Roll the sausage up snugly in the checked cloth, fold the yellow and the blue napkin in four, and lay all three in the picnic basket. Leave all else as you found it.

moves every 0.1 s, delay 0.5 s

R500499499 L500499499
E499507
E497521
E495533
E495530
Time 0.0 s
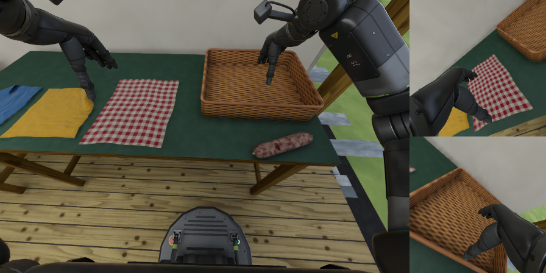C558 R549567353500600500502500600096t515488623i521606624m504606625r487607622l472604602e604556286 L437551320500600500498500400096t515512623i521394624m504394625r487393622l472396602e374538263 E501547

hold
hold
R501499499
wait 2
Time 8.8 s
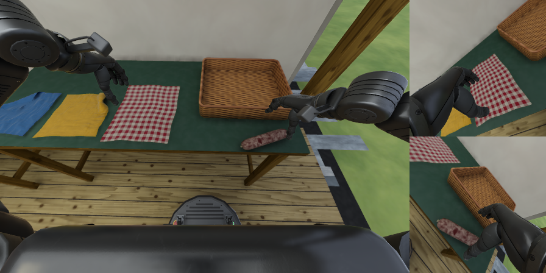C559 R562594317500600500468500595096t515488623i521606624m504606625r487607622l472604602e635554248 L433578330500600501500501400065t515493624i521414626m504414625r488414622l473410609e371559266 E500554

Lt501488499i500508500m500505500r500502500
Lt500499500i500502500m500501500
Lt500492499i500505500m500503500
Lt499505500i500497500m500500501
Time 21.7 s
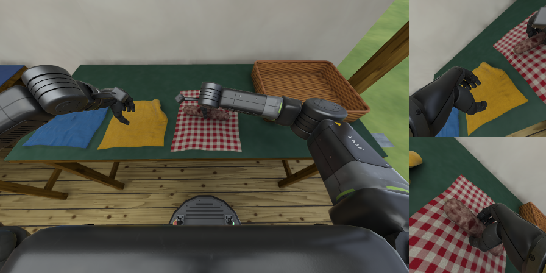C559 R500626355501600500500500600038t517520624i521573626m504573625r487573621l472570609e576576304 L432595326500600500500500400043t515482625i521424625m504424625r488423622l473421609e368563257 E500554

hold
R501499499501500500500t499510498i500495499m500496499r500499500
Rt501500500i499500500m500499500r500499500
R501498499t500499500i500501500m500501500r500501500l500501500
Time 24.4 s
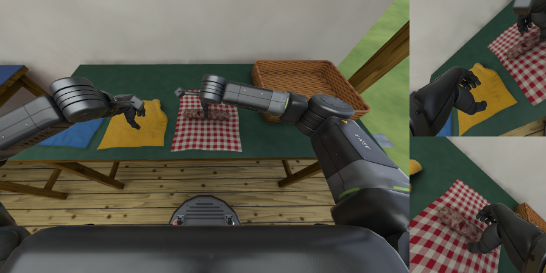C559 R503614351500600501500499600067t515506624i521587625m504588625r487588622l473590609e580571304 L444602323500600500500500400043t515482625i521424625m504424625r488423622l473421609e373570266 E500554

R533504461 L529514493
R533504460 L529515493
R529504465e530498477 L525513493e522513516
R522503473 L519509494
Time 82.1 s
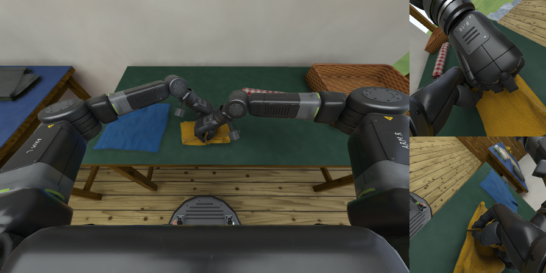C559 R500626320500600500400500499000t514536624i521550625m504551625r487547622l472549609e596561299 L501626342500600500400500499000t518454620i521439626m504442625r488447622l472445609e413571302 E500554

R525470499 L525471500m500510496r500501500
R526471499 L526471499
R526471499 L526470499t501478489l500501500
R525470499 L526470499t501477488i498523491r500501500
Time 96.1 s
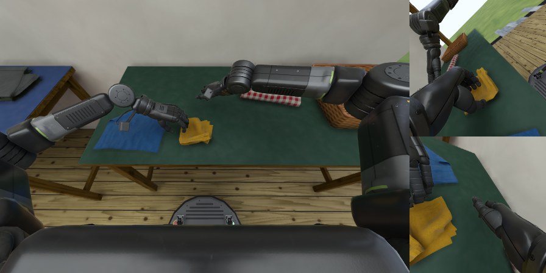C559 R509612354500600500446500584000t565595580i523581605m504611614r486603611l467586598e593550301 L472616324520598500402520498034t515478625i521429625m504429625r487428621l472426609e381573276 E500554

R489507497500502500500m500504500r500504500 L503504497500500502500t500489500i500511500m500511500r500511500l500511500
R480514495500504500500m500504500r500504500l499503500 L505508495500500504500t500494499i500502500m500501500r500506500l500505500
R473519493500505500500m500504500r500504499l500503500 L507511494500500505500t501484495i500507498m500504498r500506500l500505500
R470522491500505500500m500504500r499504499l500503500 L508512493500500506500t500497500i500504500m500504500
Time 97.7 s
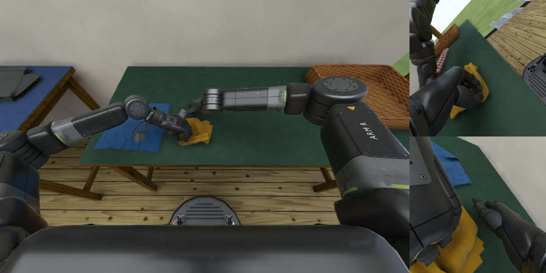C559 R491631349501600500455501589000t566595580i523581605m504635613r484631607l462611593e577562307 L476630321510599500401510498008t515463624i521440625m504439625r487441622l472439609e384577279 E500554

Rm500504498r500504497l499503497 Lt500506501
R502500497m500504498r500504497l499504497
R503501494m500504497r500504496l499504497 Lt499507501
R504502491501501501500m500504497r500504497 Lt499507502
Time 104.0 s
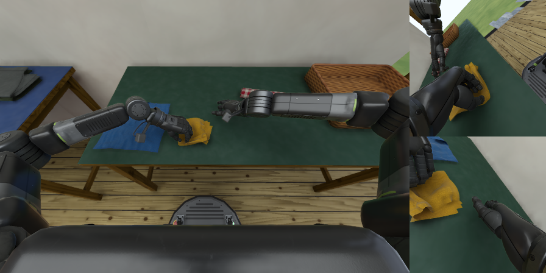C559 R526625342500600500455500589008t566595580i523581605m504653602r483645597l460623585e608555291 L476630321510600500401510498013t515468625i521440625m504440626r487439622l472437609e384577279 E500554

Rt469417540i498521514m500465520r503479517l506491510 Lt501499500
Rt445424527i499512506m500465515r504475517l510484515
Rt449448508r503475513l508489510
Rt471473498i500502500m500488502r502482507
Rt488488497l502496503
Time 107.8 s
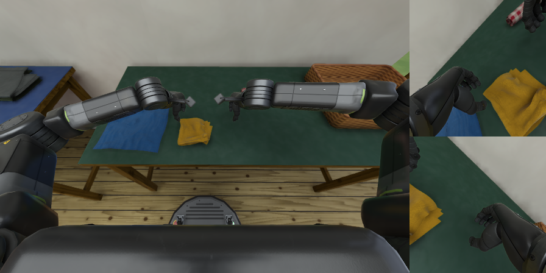C559 R531614344500600500497500600040t515520624i521574625m504574625r488575621l472577609e606551293 L473614345500600500485500401040t515481625i521426625m504426625r487425622l472423609e396573291 E500554

hold
B500503500
B500510499
B500520498
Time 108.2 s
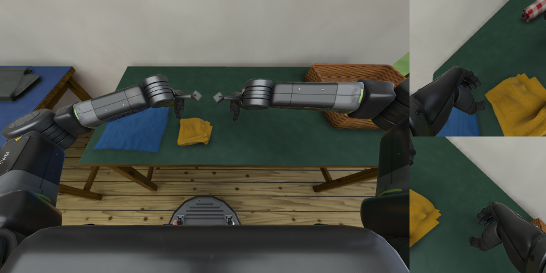C559 R531614344500600500500500600040t515520624i521574625m504574625r488575621l472577609e605551294 L473614346499600500495500400040t515481625i521426625m504426625r487425622l472423609e398574293 E500554

B500529498
B500539497
B500546496
B500553496
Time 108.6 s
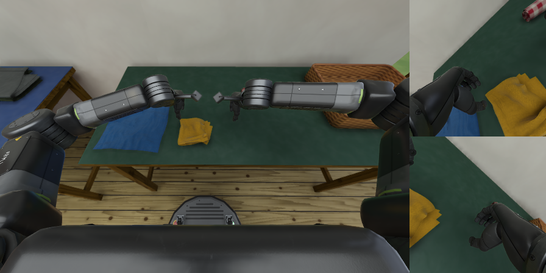C559 R530614344500600500499500600040t515520624i521574625m504574625r488575621l472577609e604551294 L472614347499600500495500400040t515481625i521426625m504426625r487425622l472423609e397574293 E500554

B500558496
B500563495
B500565494
B500564495
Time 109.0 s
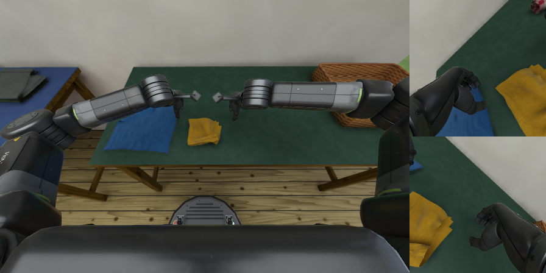C559 R530614344500600500499500600040t515520624i521574625m504574625r488575621l472577609e604551294 L472614347499600500495500400040t515481625i521426625m504426625r487425622l472423609e397574293 E500554

B500564495
B500562495
B500558495
B500553496
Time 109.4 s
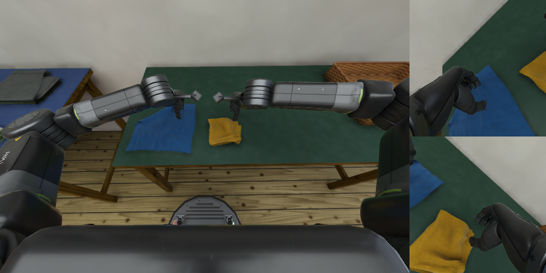C559 R531614344500600500499500600040t515520624i521574625m504574625r488575621l472577609e605551294 L473614347499600500495500400040t515481625i521426625m504426625r487425622l472423609e398574293 E500554

B500546496
B500539497
B500529498
B500519499
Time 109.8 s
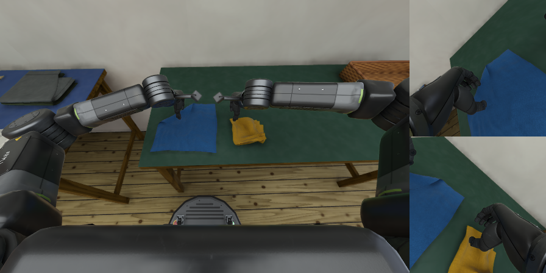C559 R531614344500600500499500600040t515520624i521574625m504574625r488575621l472577609e606551294 L473614347500600500495500400040t515481625i521426625m504426625r487425622l472423609e399574293 E500554

R503499499 B500510499
hold
hold
hold
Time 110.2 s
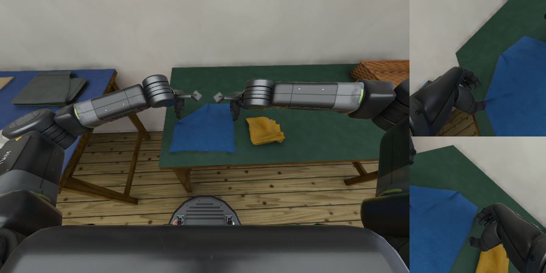C559 R532614344500600500500500600040t515520624i521574625m504574625r488575621l472577609e607551293 L474614347500600500495500400040t515481625i521426625m504426625r487425622l472423609e400574293 E500554

hold
R499499498500499500500t500499500l500501500 L500499499
R498500495500495500500t500494500i500506500m500506500r500506500l500506500 L504500499502503499500t500505500i500494500m500494500r500495500l500494500
R497502490500491500500t500491500i500509500m500509500r500509500l500509500 L511501500503507499500t500509500i500491500m500491500r500491500l501491500
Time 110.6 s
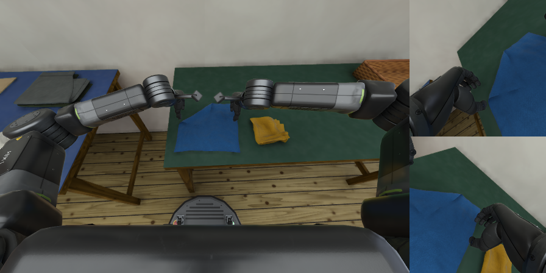C559 R531614344500600500500500600040t515520624i521574625m504574625r488575621l472577609e606551293 L473614347499600500495500400040t515481625i521426625m504426625r487425622l472423609e398574293 E500554

R495504485500486500500 L516503500505510498500i500492500m500492500
R494505481500482500500 L520504500506512498500
R494506480500480500500 L521505500506514497500l500499500
R493505480500480500500 L522504500506514497500
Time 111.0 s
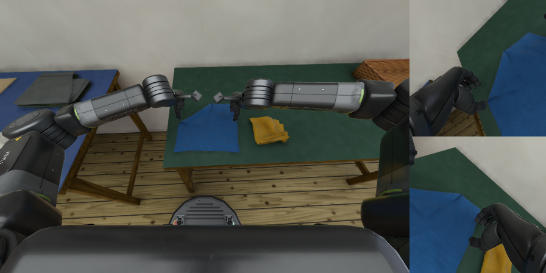C559 R531614343500600500497500600042t515518624i521575625m504576625r487576621l472578609e606551293 L474614347500600501494501400042t515482625i521425625m504425625r487424622l472422609e398574293 E500554

R493505481500480500500e509499492 L521504500506514497500
R493505481500480500500e508498493 L521504500507513497500
R493505481500480500500e508499493 L521504501507513497500
R493506480500480500500e506499494 L521505500506514497500
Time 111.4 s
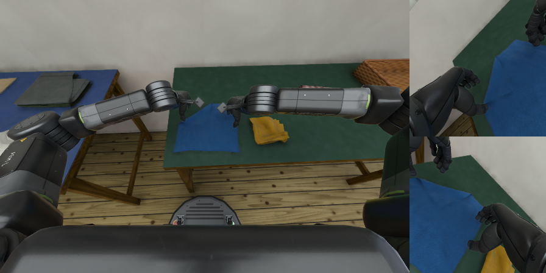C559 R529616337500600500475500597057t515511624i521583625m504583625r487584621l472586609e610552290 L481616347503600508478508403058t515490625i521417625m504417625r487416622l473414609e399576293 E500554

R493506480500480500500e505498495 L521504501506514498500
R493505481500480501500e504498496 L520504501506513497500
R494505483500481501500e503498497 L518504500506513497500
R495506486500482500500 L514506500506512497500
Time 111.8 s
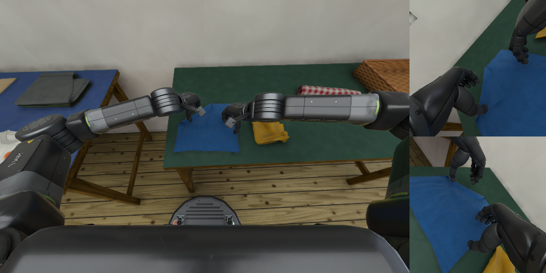C559 R526619329500600500449500586057t515511624i521583625m504583625r487584621l472586609e613552287 L490618348509598515461518410058t515490625i521417625m504417625r487416622l473414609e401579293 E500554

R496509490500488500500 L511508500504508498500
R497513493 L507511500
R498515495 L504513500
R499515498 L501513499
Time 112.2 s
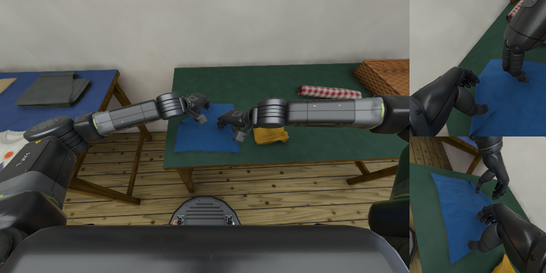C559 R523621322500600500427500569057t515511624i521583625m504583625r487584621l472586609e614551285 L498620349516597521445526421058t515490625i521417625m504417625r487416622l473414609e402581293 E500554

R500512499 L500511499
R500508499 L499508499e501501499
R500503499
R499501499
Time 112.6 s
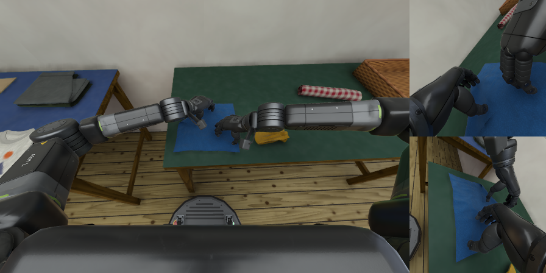C559 R522626319500600500420500560057t515511624i521583625m504583625r487584621l472586609e614553286 L502624349519596523440529426058t515490625i521417625m504417625r487416622l473414609e404583293 E500554

hold
hold
L500500499
L498500501t500500499
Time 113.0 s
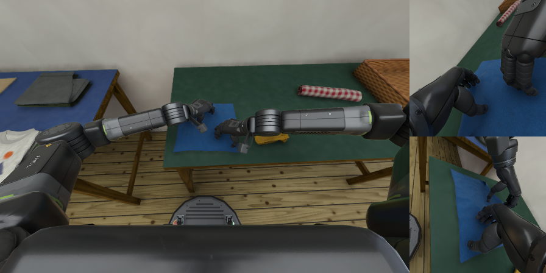C559 R522630319500600500420500560057t515511624i521583625m504583625r487584621l472586609e614556286 L502628349519596523440530426058t515490625i521417625m504417625r487416622l473414609e404585292 E500554

R500499499 L495500505
R500500499 L491500510
R500501499 L488500513
L486500515
R500501499 L485500516t499501501
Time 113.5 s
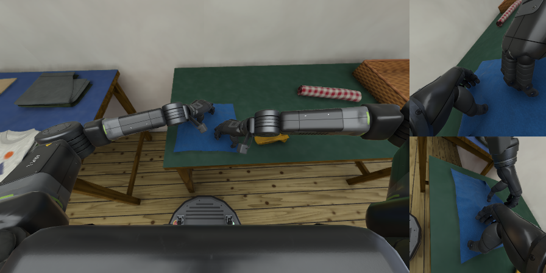C559 R522631319500600500420500561057t515511624i521583625m504583625r487584621l472586609e613556286 L502628350519596523440529426058t515490624i521417625m504417625r487416622l473414609e404585292 E500554

Rt500499500 L485500516t498502501
L484500516
L485501516t497502500
L485501516
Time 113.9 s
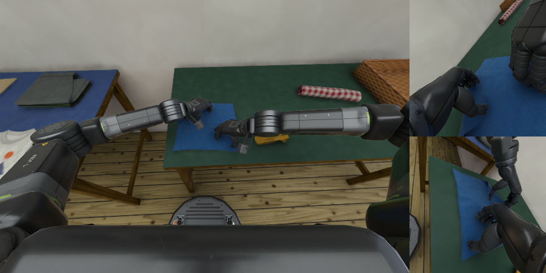C559 R522631319500600500420500561058t515511624i521583625m504583625r487584621l472586609e614557286 L498628355519596522440529425057t516489624i521417625m504417625r487416622l473414609e403583292 E500554

L485501516
R500500499 L485501517t497502500
L485501517
R500501499 L485501516t497502500
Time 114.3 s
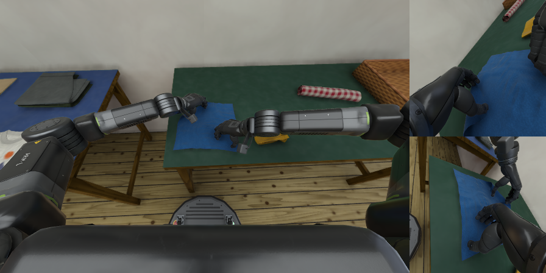C559 R522631319500600500420500561058t515510624i521583625m504583625r487584621l472586609e614557286 L492628361519596522440529425057t516489625i521417625m504417625r487416622l473414609e401580293 E500554

L484501516
L485500516t497502500
R500500499m500500501 L487500514
L490501511
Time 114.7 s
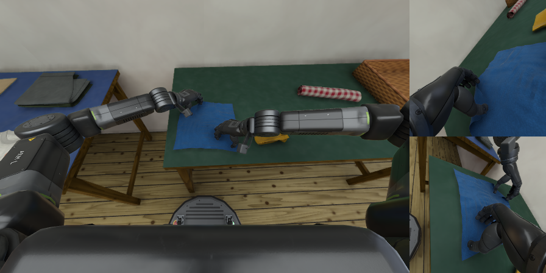C559 R522631319500600500420500561058t515510624i521583625m504583625r487584621l472586609e614556286 L487628368519596522440529425057t516489624i521417625m504417625r487416622l473414609e400576294 E500554

L494501506
L497501502
hold
Rm499500500 L499501500
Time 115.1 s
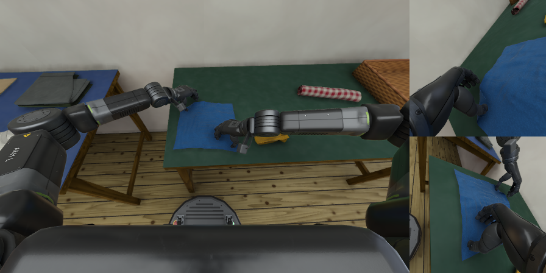C559 R522631319500600500420500561058t515510624i521583625m504583625r487584621l472586609e614557286 L481628374519596522440529425058t514490625i521417625m504417625r487416622l473414609e400573295 E500554

hold
Lt499502500
R500499499t500503500i500497500m500497500r500497500l501498500 L500499499t500499500i500503500m500503500r500503500l500502500
R500488499t500505500i500495500m501495500r500495500l501495500 L500488498t500496500i500505500m500505500r500505500l500505500
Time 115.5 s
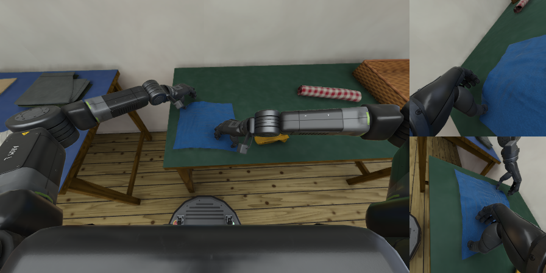C559 R522631319500600500420499560058t515510624i521583625m504583626r487584621l472586609e614557286 L479628376519596522440529425058t514490625i521417625m504417625r487416622l473414609e400572295 E500554

R501476500500501500500t500505500r500495500 L499477497i500505500m500505500r500505500
R502472505500505500500t500505500i500495500m500495500r500495500l500496500 L499472491499497500500t500496500i500505500m500505500r500505500l500504500
R504478509500510500500t500504500i500496500m500495500r500495500l500496500 L499478485497493501500t500496500i500504500m500504500r500505500l500504500
R504486512500514500500t500504500 L498487482496490502500t500496500m500503500l500504500
R505492514500517500500t500506499i500496499m500498499 L497494481495488502500t500496500r500502500
R505496515500518500500t501519496i499490498m500495498 L497498480494487502500t501493499i500504499m500502499r500505500l500506500
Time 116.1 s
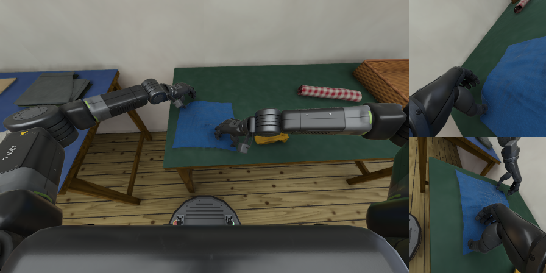C559 R522626319500600500421500561050t515514624i521579625m504580626r488580621l473581609e614554285 L479624376519596523440529425051t515487625i521421625m504421625r487420622l473419609e399570294 E500554

R506497516500519499500t500502500i500499500m500499500 L496498478494486502500t500498500i500501500m500501500r501500500l500501500
R506497516500519499500t500495501i500503501m500501501e493500507 L496498477495487502500r500499500l500499500
R506497516500519500500e491499508 L496498477495487503500m500499500
R505496517500519500500 L496499478494487503500i500499500
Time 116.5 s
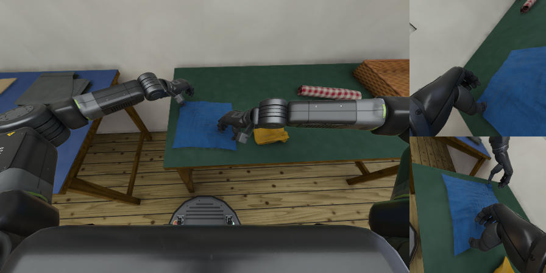C559 R524620324500600500432500574041t515519624i521574625m504575625r488575621l473578609e615553285 L478618370514597520449524417043t515483625i521425625m504425625r487425622l473423609e396570293 E500554

R506497517500518500500 L496499478494487502500e502497503
R506497516500518500500 L496498478494487502500
R506497516501519499500 L496498478494487503500
R506496516501519499500 L497499477494487503500
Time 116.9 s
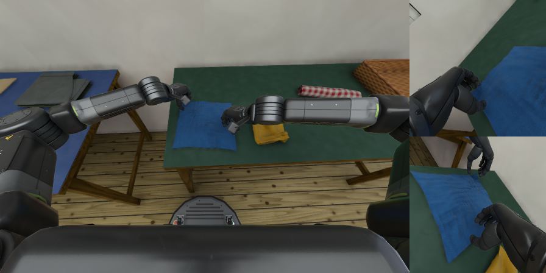C559 R526619331500600499454500589038t515521624i521574625m504574625r488575621l473577609e612553288 L476618361508599514465516408040t515481625i521426625m504426625r488425622l473424609e395571292 E500554

R505496515500518500500 L497499478494487502500
R505497512500514500500 L497499482495490502500
R503498509500510500500 L497499487497493501500
L499499493498496501500
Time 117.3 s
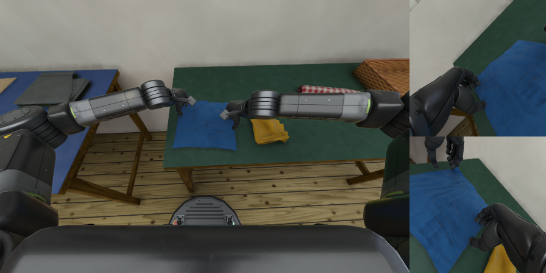C559 R529618337500600499479501598040t515519624i521574626m504574625r488575621l473577609e609554291 L474617352503600507483508402040t515481625i521426625m504425625r487425622l473423609e395570292 E500554

R500499501500502500500
R500499499 L500499499
hold
hold
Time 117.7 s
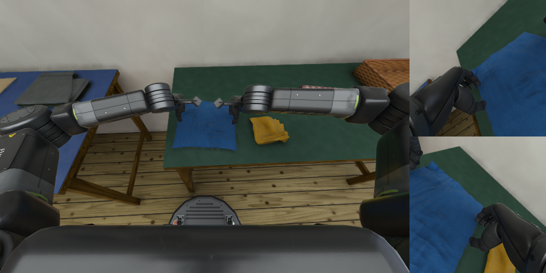C559 R531617343500600499499501600040t515519624i521574626m504574625r488575621l473577609e605555293 L473617345500600501497501400040t515481625i521426625m504425625r487425622l473423609e397571293 E500554

R499508501 L499508504500501500500
R498517503501501500500e493507504 L498517508
R498524504501502499500 L498524510500501500500
R499524504 L498524510501502499500
R499521502 L499521506
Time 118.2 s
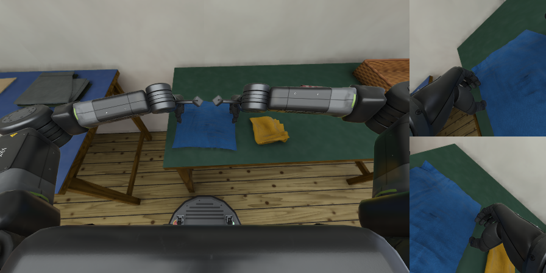C559 R531617343500600499501501600040t515519624i521574626m504574625r488575621l473577609e605555294 L473617344500600500499500400040t515481625i521426625m504425625r487425622l473423609e397571293 E500554

R500516500 L499515502
R500511499 L500511499500500500500
R500507499 L500508499
R500504499
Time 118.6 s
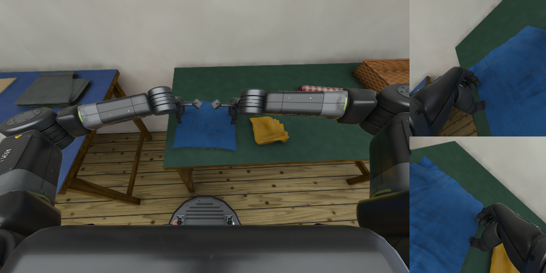C559 R530625345501600500502500600040t515519624i521574626m504574625r488575621l473577609e603559295 L472625347500600500498500400040t515481625i521426625m504425625r487425622l473423609e398574292 E500554

Lt501500500
hold
Rt500501500
hold
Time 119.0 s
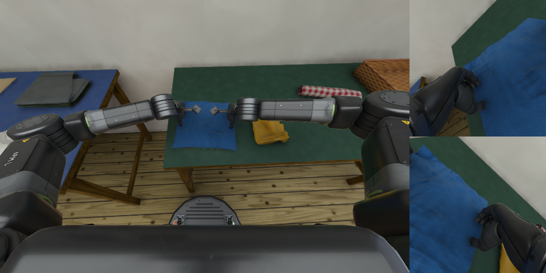C559 R530631346501600501503499600040t515519624i521574626m504574625r488575621l473577609e602562295 L472630349500600501496501400041t514481624i521426625m504425625r487425622l473423609e398577292 E500554

Rt500505500i500495500m500495500r500495500l500496500 Lt501495500i500504500m500504500r500505500l500504500
hold
Ri500495500m500495500r500495500l500496500 Li500504500m500504500r500505500l500505500
Rt501504500i500495500m500495500r500495500l500496500 Lt501496500i500504500m500504500r500505500l500505500
Rt501504500i500495500m500495500r500495500l500496500 Lt501495500i500504500m500504500r500505500l500505500
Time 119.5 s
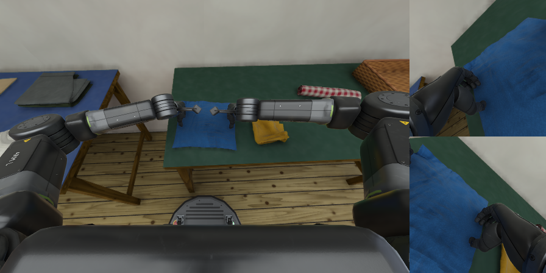C559 R530631346501600501503499600040t515519624i521574625m504574625r488575621l473577609e602562296 L472631349500600500496500400041t514481624i521426625m504425625r487425622l473423609e398577293 E500554

Ri500494500m500495500r500495500l500496500 L499505499i500504500m500504500r500505500l500505500
Rt500504500i500494500m500495500r500495500l500495500 Lt501495500i500504500m500504500r500505500l500505500
Rt500504500i500494500m500495500r500495500l500495500 Lt501494500i500504500m500504500r500505500l500505500
Rt500505500i500494500m500495500r500495500l500495500 L499504500t501494500i500504500m500504500r500505500l500505500
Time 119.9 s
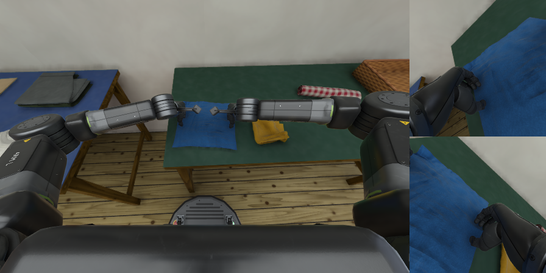C559 R530631346501600501503499600032t514522624i521569626m504568625r488569621l473573609e602562296 L472631349500600500496500400034t514479624i521430625m504430625r487431622l472429609e398577293 E500554

Rt500505500i500494500m500495500r500495500l500495500 Lt501493499i500504500m500504500r500505500l500506500
R500505500t501505500i500494500m500495500r500495500l500495500 Lt501492499i500505500m500504500r500505500l500506500
Rt501505500i500494500m500495500r500495500l500495500 Li500505500m500504500r500506500l500506500
R501505499t501506500i500494500m500495500r500495500l500494500 Lt500495500i500504500m500504500r500506500l500506500
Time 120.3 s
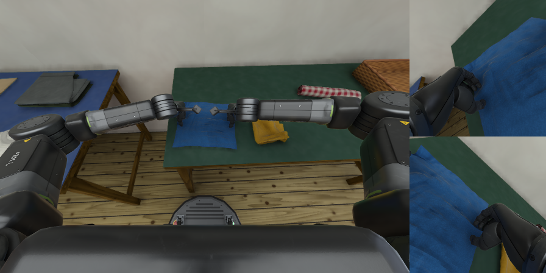C559 R530631346501600501503499600021t515525624i521561626m504561625r488562621l473566609e602562296 L472631349500600500496500400027t514477625i521435625m504436625r487439622l472436609e398577293 E500554

R501504498t501506500i500494499m500495500r500495500l500494500 L499505498t500496500i500504500m500504500r500506500l500506500
Rt500506500i500494498m500495500r500495500l500494500 Lt500495500i500504500m500504500r500506500l501506500
Rt500506500m500495500r500495500l500494500 L499505499t500495500i500505500m500504500r500505500l501505500
Rt500503500i500499500m500499500r500495500l500494500 Lt500494500i500505500m500504500
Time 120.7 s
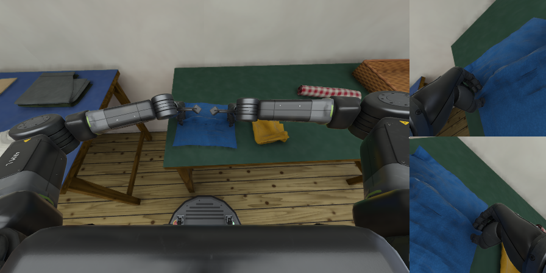C559 R530631346501600501503499600012t514528624i521554626m504556625r488556622l472560609e602562296 L472631349500600501496501400016t515471624i521440625m504440625r487444622l472443609e398577292 E500554

Rt501516495i499492497m500496498 Lt500493500i500506500m500505500
Rt503529489i498485494m501492496 Lt500492499i500506499m500505500
Rt505537482i498480490m501489494 L499505500t500491499i500506498m500505500
R500505499t505535483i497481491 Lt501491499m500505500
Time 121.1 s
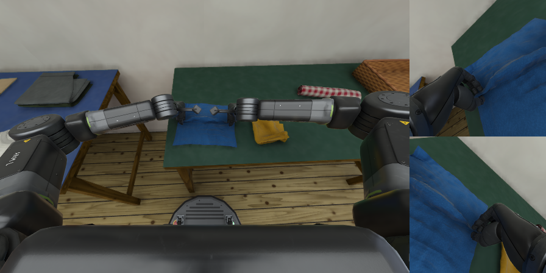C559 R530630346500600501503499600003t515532625i521550625m504551626r487550622l472553610e602562296 L472631349501600501496501400010t515469625i521444626m504445625r487451622l472450610e398577293 E500554

Rt506535483i496482491 Lt501494499i500501500m500501500
Ri497481490m502490495 L498505499t502481494i499508497m500504497
Rm503489495 Lt504469487i498516493m501508495
Lt505461481i498520490m501511494
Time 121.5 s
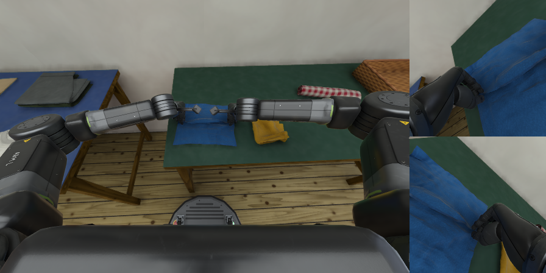C559 R530631346501600501503499600000t514536624i522548625m504549625r487547622l472549610e602562296 L473630349501600500496500400001t514466625i521450625m504449626r487453622l473451610e398577293 E500554

Rt506535483 Lt505463482
Li497519491
hold
hold
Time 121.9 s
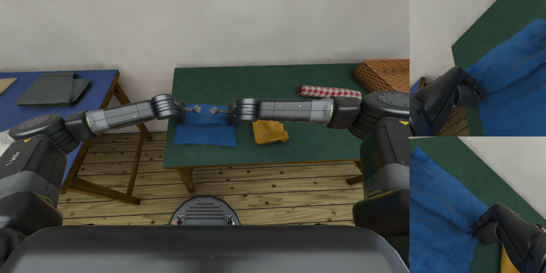C559 R530631346501600501503499600000t513536624i522549625m504549625r487547622l472549610e602562296 L472630349500600501496501400000t514464625i521451625m504450625r487453622l473451610e398577293 E500554

hold
hold
R500499500 L499498501
R500492502 L499492503m499509495
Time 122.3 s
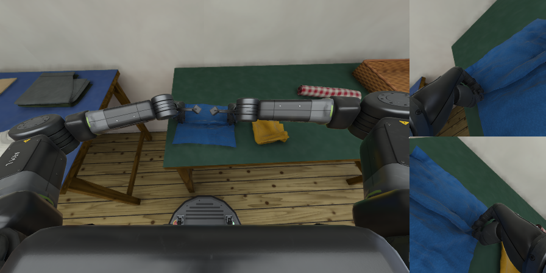C559 R530631346501600501503499600000t514536624i522549625m508549625r487547622l472549610e602562296 L472630349500600501496501400000t515463625i522450625m506450626r487453622l473451610e398577292 E500554

R501483506 L500483506
R501475508 L500475507
R501472509 L500471509t503464482i497521490
R500471512 L500472512
R500469518500501501500e496482504 L501469519
